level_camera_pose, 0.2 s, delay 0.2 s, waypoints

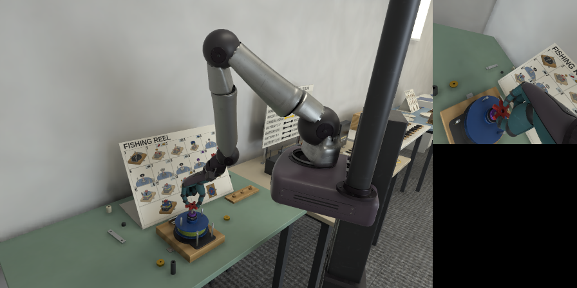R -54 577 903, 0 100 0, -96 0 28, 13, tips 15 28 124, 15 66 125, 7 45 63, -10 43 55, -22 42 51. Base. Camera 732, 2 35 94, 100 -6 0
R487644476500600500404500528013t500500500i500500500m500500500r500500500l500500500 B500500500

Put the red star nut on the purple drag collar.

R487647476500600500404500528001t501510498i502490497
